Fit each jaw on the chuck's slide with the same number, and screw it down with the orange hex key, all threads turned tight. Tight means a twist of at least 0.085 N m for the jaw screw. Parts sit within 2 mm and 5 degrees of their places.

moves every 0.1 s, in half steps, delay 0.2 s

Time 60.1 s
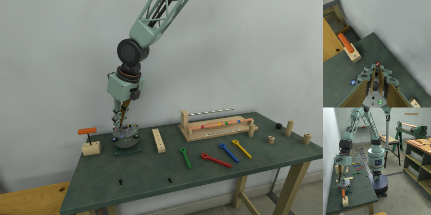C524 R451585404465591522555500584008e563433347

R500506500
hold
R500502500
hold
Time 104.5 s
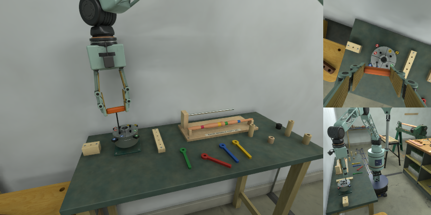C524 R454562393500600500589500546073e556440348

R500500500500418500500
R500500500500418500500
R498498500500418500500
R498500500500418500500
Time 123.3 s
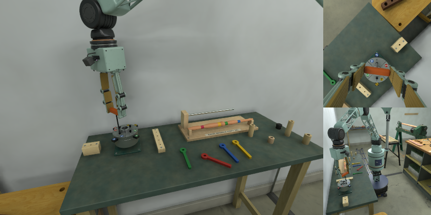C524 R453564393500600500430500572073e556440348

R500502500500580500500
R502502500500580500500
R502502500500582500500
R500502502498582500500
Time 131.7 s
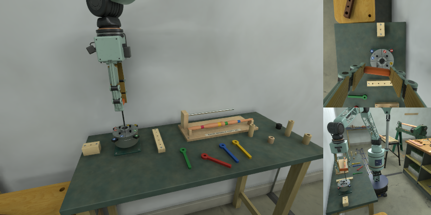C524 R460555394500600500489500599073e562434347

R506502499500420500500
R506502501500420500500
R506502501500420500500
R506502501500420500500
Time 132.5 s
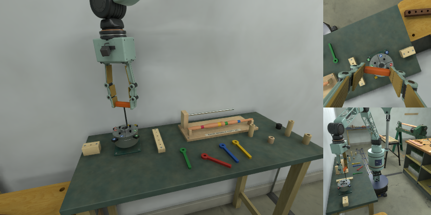C524 R462557394500600500403500525073e563433347

R506504501500420500500
R506506501500420500500
R506506501500420500500
R506506499500422500500
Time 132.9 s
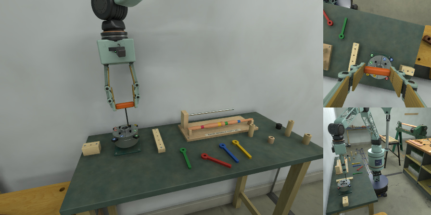C524 R463558394500600500406500465073e564433347

R504508502500434500500
R502510502500456500500
R500510502500478500500
R500506500
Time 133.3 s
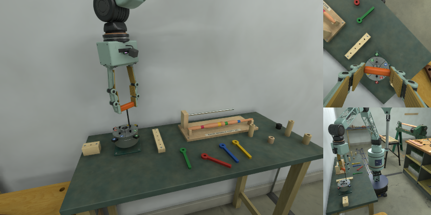C524 R465559395500600500437500422073e564433347

R500502500500498500500
hold
hold
R502504500
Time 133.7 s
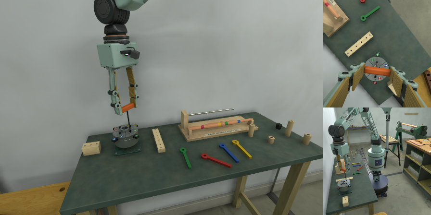C524 R465561395500600500442500419073e564433348

R502508500
R500510500
R500510500500502500500
R500506500500518500500
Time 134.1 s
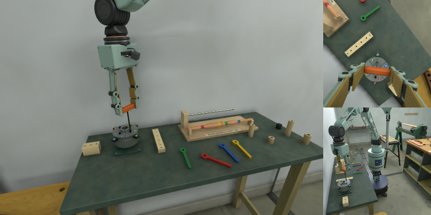C524 R465562395500600500442500419073e564433348

R500504500500536500500
R500502500500546500500
R500502500500546500500
R500502500500546500500
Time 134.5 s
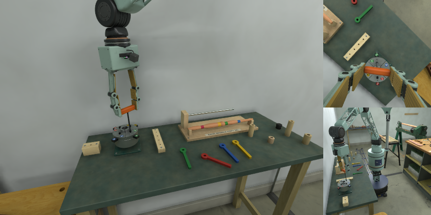C524 R465563395500600500428500430073e564433348

R498502500500546500500
R498502500500546498500
R500502500500546500500
R500502500500546500500
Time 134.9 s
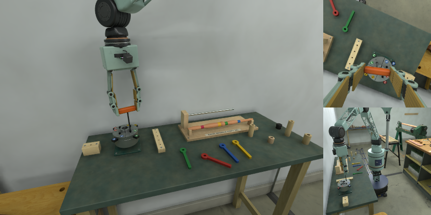C524 R465563395500600500409500459073e564433348

R500502500500546502500
R500502502498546500500
R500502502500548500500
R500502500500560500500
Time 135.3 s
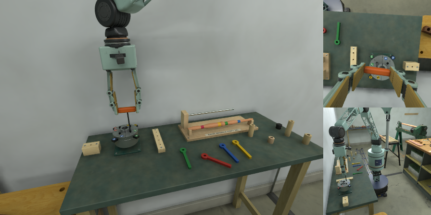C524 R465563395500600500400500493073e564433348

R500502500500574500500
R500502500500580500500
R500502502498580500500
R500502500500580500500
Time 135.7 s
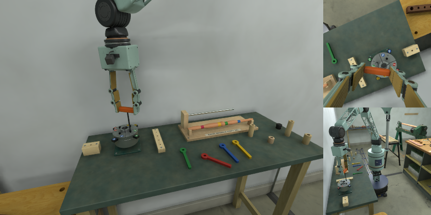C524 R465563395500600500409499541073e564433348

R500502500500580500500
R500502500500580500500
R500502502498580500500
R500502502498580500500
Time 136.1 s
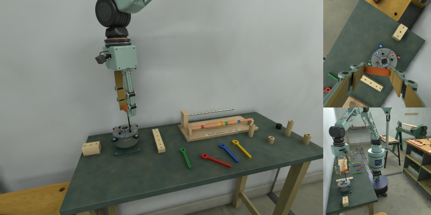C524 R465563395500600501448499585073e564433348

R500502500500580500500
R500502500500580500500
R500502500500580500500
R500502500500580500500
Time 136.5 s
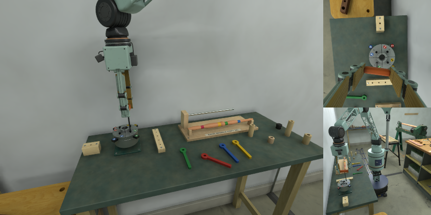C524 R465563395500600500506500600073e564433348

R500502500500580500500
R500502500500580500500
R500502500498580500500
R500502500500582500500
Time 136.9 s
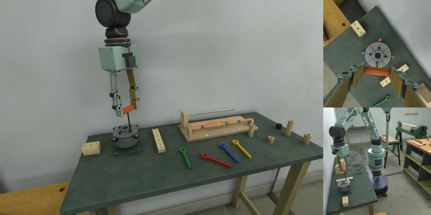C524 R465563395500600500562500579073e564433348

R500502500500582500500
R500502500500580500500
R500502500500580500500
R500502500500580500500
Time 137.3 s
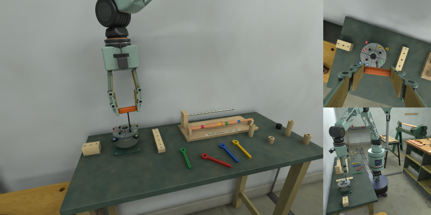C524 R465563395500600500596500529073e564433348

R500502500500580500500
R500502500500580500500
R500502500500580500500
R500502500500580500500
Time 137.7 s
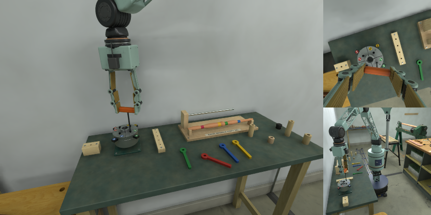C524 R465563395500600500595500469073e564433348

R500502500500580500500
R500502500500580500500
R500502500500580500500
R498502500500580498500
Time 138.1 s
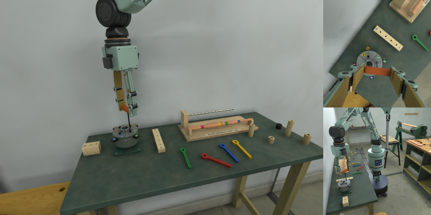C524 R465563395499600500561500421073e564433348

R498502500500580498500
R500502500500578500500
R502502500500568502500
R500502500500552500500
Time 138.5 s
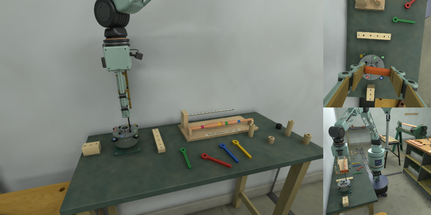C524 R465563395501600500505500400073e563434348

R498502500500528498500
hold
hold
hold
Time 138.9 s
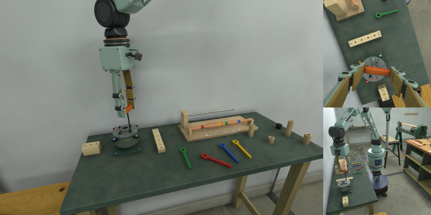C524 R465563395500600500473500404073e563434348

R500494500500488500500
R500486500500472500500
R500486500500448500500
R500496500500430500500
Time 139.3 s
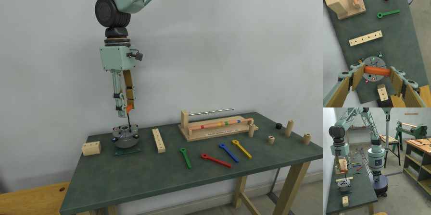C524 R465562395500600500479500402073e564433348

R500504500500420498500
R500502500500418500500
R500500500500418500500
R502498500500420500500
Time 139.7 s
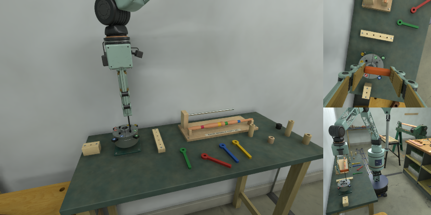C524 R465562395500600500532500405073e564433348

R502498500500420500500
R502500500500418500500
R500500500500418500500
R500500502500418500500
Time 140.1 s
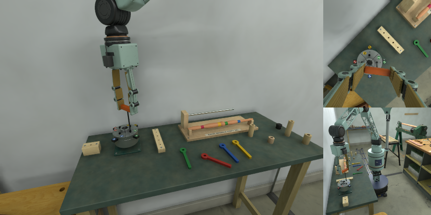C524 R465561395500600500580500441073e564433348

R500498502500418500500
R500500502500418500500
R500500500500418500500
R500500500500418500500
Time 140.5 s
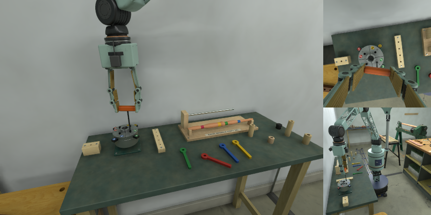C524 R465561395500600500600500499073e564433348

R500498500502418500500
R500500502502418500500
R500500500500418500500
R500500500500418500500
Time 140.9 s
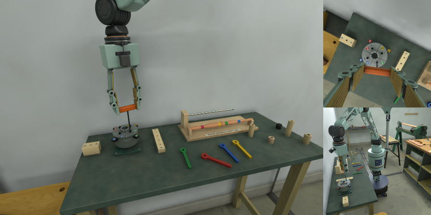C524 R465561395500600500582500557073e564433348

R500500500500418500500
R500500500500418500500
R500500502500418500500
R500498502500420500500
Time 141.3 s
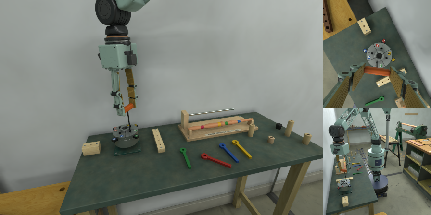C524 R465561395500600500533500594073e564433348

R500498500500418500500
R498500500500418500500
R498500500502418500500
R500500500500418500500
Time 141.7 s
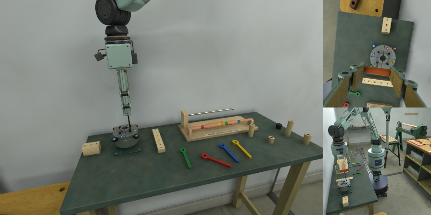C524 R465561395500600500473500596073e564433348

R500500498500418500500
R500500500500418500500
R500500498500418500500
R500498500500418500500
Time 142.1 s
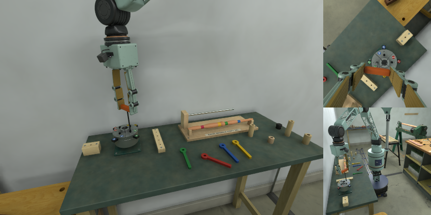C524 R465562395500600500422500562073e564433348

R500500500500418500500
R500500500500418500500
R500502500500424500500
R500502500500430500500
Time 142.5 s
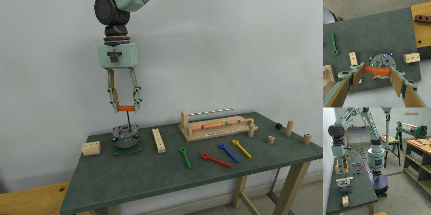C524 R465561395500600500400500505073e564433348

R500506498500450500500
R500508498
R500508500500510500500
R500504500500534500500
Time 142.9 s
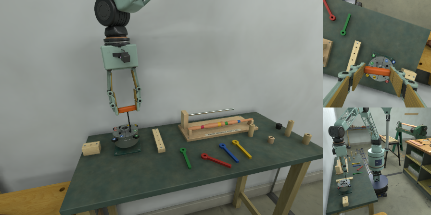C524 R465562395500600500407500462073e564433348

R500502502500556500500
R500502502500572500500
R500502502500580500500
R500502500500582500500
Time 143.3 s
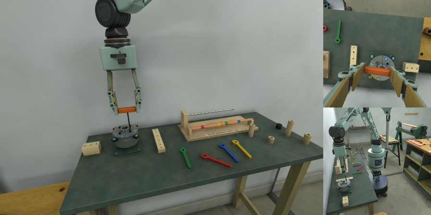C524 R465563395500600500400500492073e564433348

R500502500500582500500
R500502500500580500500
R500502502498582500500
R500502502498582500500
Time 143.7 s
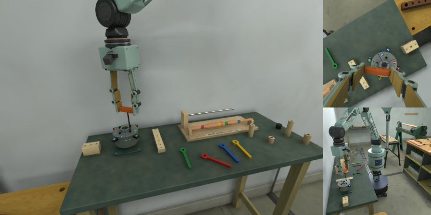C524 R465563395499600500414499550073e564433348

R500502500500582500500
R500502500500580498500
R500502500500582498500
R500502500500582500500
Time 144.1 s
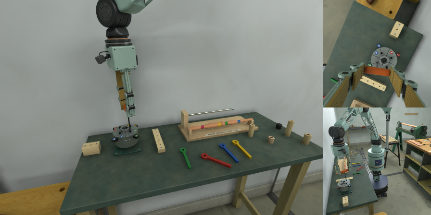C524 R465563395499600500459500591073e564433348

R502502500500580500500
R500502500500580500500
R500502500498582500500
R500502500500582500500
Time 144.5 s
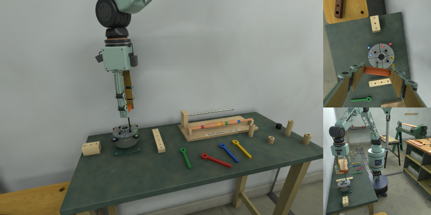C524 R465563395500600500518500598073e564433348

R500502500500582500500
R500502500500582500500
R500502500498580500500
R500502500500580500500
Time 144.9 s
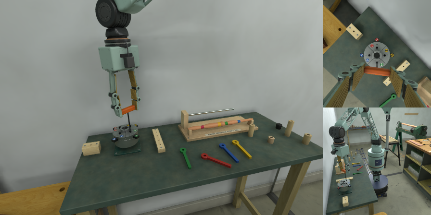C524 R465563395500600500572500569073e564433348

R500502500500582500500
R500502500500582500500
R500502500500580500500
R498502500498580500500
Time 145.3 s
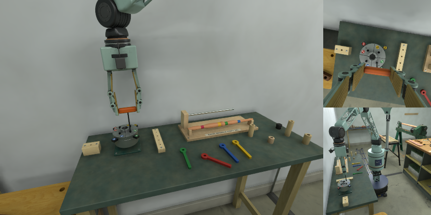C524 R465563395500600500599500515073e564433348

R500502500500582500500
R500502500500582500500
R500502500500582500500
R498502500500580500500
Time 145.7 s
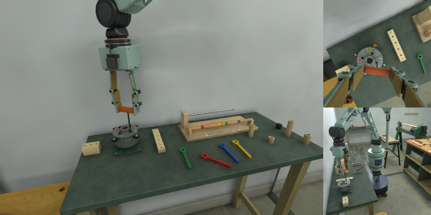C524 R465563395500600500590500456073e564433348

R498502500500580500500
R498502500500582500500
R500502500500582500500
R500502500500580500500
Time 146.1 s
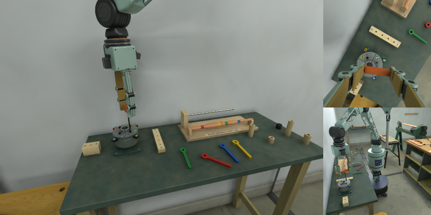C524 R465563395500600500548500412073e564433348

R500502500500578500500
R498502500500568500500
R500502500500552500500
R500502500500528500500
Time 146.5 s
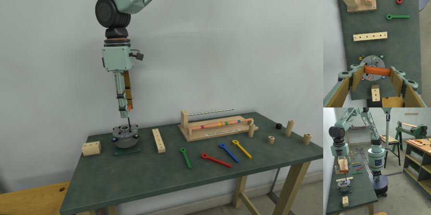C524 R465563395500600500490500400073e564433348

hold
hold
R500494500500488500500
R500486500500472500500
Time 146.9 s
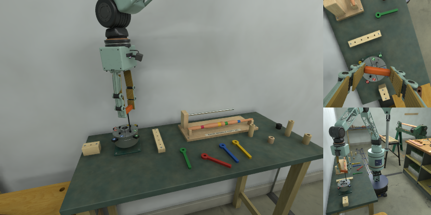C524 R465563395500600500473500404073e564433348

R500486500500448500500
R500496500500428500500
R500504500500420498500
R500502500500418498500
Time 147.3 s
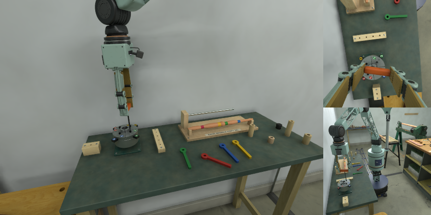C524 R465561395499600500501500400073e564433348

R500500500500418500500
R502498500500418500500
R502498500500418500500
R502500500500418500500
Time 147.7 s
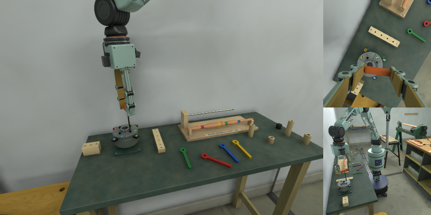C524 R465562395500600500559500419073e564433348

R500500500500418500500
R500500500500418500500
R500500500500420500500
R500500500500418500500
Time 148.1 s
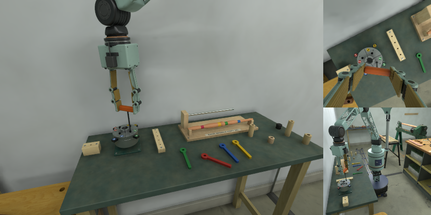C524 R465562395500600500595500468073e564433348

R500498502500418500500
R500498502500418500500
R500500500500418500500
R500500500500418500500
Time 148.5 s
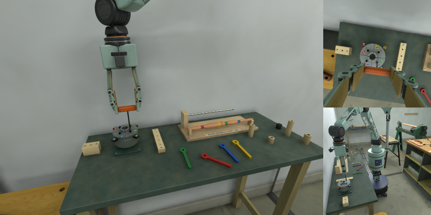C524 R465562395500600500596500529073e564433348

R500500500500418500500
R500500502500418500500
R500500502500418500500
R500500500500418500500
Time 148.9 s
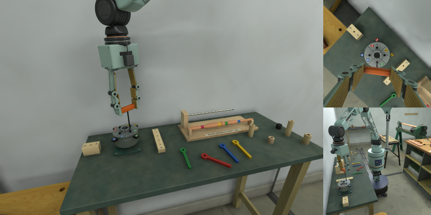C524 R465562395500600500561500579073e564433348

R500500500500418500500
R500500500500418500500
R500498500500418500500
R500498500500418500500
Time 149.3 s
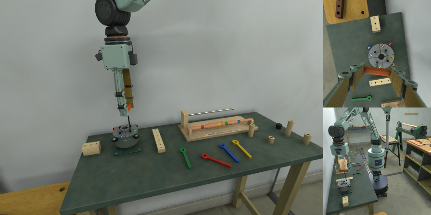C524 R465562395500600500503500600073e564433348

R500500500500418500500
R498500500500420500500
R498500500500418502500
R500500500500418502500
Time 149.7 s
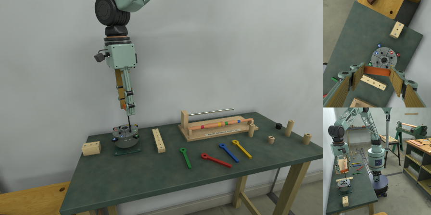C524 R465562395500600500444500583073e564433348

R500500500500418500500
R500498500500418500500
R500500500500418500500
R500500500500418500500
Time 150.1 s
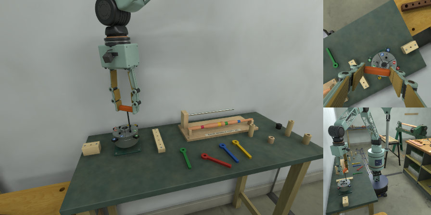C524 R465562395500600500407500536073e564433348

R500502500502422500500
R500502498500430500500
R500506498500452500500
R500508500500480500500
